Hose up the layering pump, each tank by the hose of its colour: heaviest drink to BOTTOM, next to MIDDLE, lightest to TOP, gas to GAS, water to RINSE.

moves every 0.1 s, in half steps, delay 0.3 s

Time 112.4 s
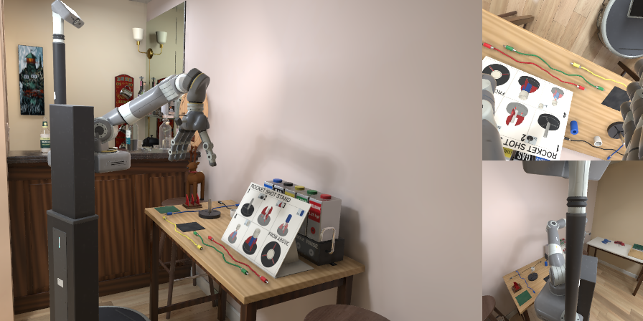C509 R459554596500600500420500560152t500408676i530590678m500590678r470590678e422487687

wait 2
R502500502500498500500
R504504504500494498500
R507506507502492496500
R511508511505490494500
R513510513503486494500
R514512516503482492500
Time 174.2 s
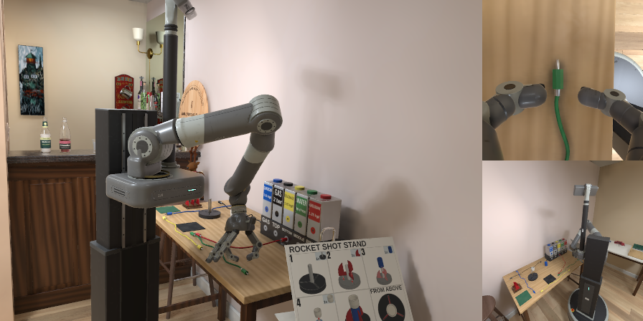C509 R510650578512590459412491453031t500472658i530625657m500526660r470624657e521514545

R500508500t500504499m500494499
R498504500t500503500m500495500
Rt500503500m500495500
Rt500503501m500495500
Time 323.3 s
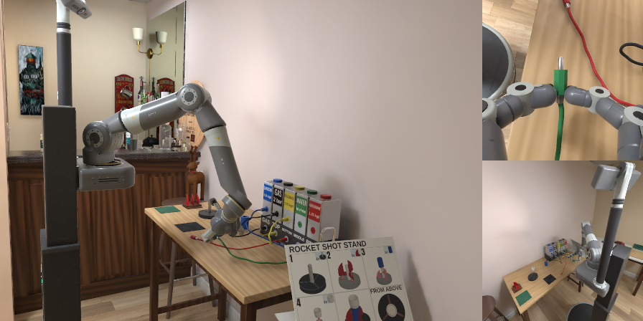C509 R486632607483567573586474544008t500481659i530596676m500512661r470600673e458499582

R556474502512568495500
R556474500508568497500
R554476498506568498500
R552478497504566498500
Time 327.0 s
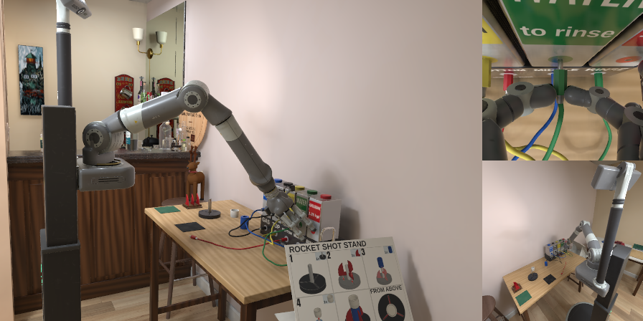C509 R561625621555582518543491410008t500481659i530594677m500512661r470593677e459496592

R508496501509500481500t500518488m500472480
R508500499514498473500t500520487m500470478
R504500496514498471500e502516466
R504498496514498469500e502520464
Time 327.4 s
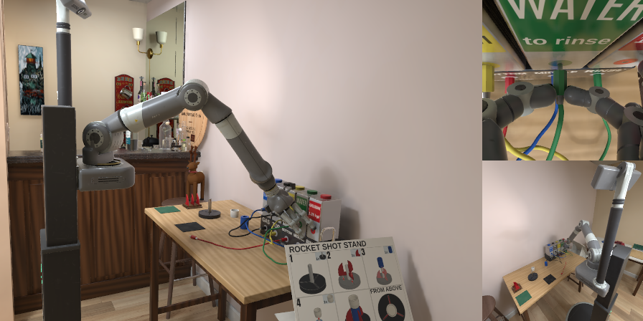C509 R562624622557580518541491409008t500481659i530594677m500512661r470595676e458496593

R504498498516496469500e505528458
R504498498516496471500
R504498498516498473500
R504498498514498473500
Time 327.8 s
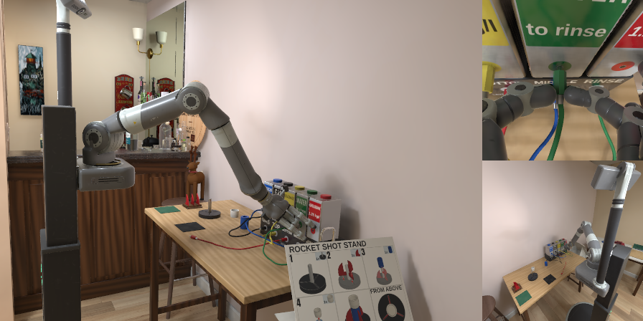C509 R562624622573562529542492410008t500481659i530594677m500512661r470594677e459500584

R504496500512498477500
R506496500507498486500
hold
hold
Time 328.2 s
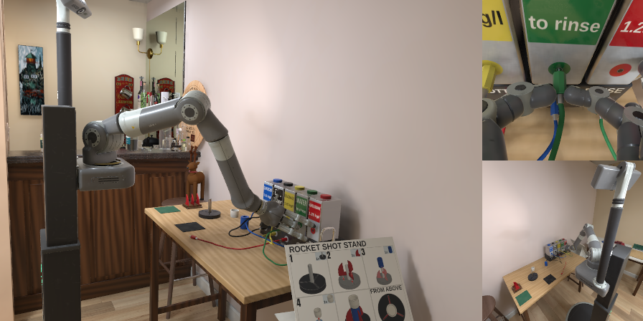C509 R563625622582545535542493410008t500481659i530594677m500512661r470594677e460509575

hold
R508492503
R510488505
R516488507
R519490509
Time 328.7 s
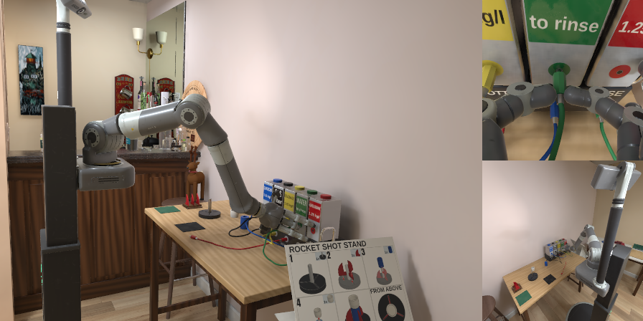C509 R563625622583543536543493410008t500481659i530594677m500512661r470594677e460510574

R519492513
R519492513
hold
R517494513
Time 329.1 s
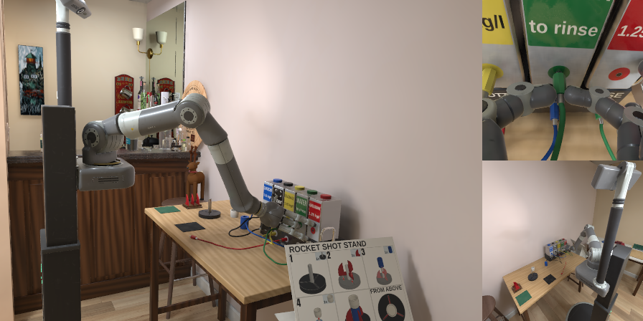C509 R563624622583543536543494410008t500481659i530594677m500512661r470594677e460510574

hold
hold
hold
hold
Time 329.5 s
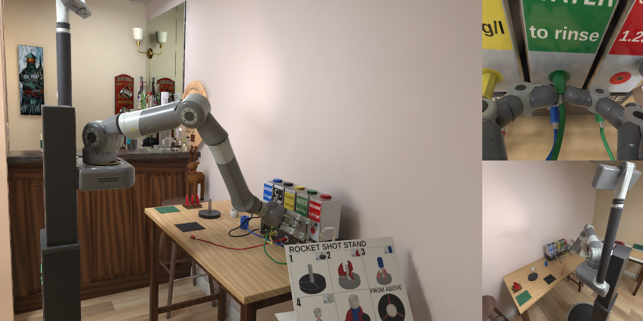C509 R564623623583543536543494410008t500481659i530594677m500512661r470594677e460510575

R504494506t500516490m500475483
R498494502t500506497m500489495
R496496502t500499500m500500501
R494492502t500498500m500502500
R482476497500498500500t500496500m500503500
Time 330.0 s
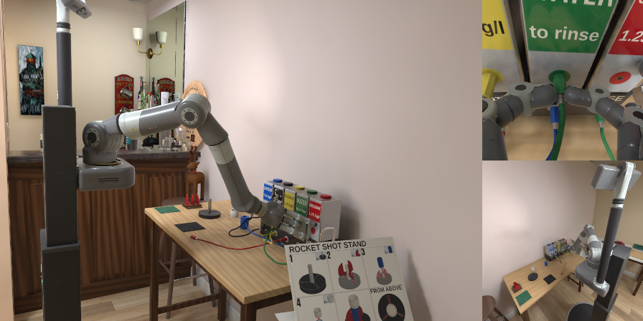C509 R564623623583543536543493410008t500481659i530594677m500512661r470594677e460510575

R464458496498492502500t500495500m500504499
R434448504492480505500t500489500i500514493m500513499r500514493
R407448514483468509500t500486501i500517491m500517499r500519489
R396464523479460509500t500491500i500521487m500514499r500523486
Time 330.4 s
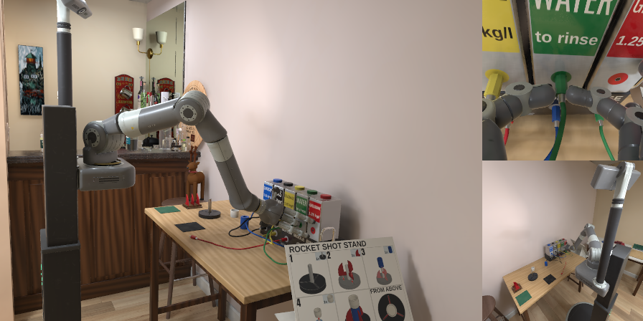C509 R561620623582543537544493410012t500479659i530594677m500514662r470594677e459507574

R396482533475454508500i500516489r500518487
R397494537474450506500i500514489r500512491e465448508
R397500539474448504500t500500499r500506495e473456516
R395506541474448502500i500506495r500505496
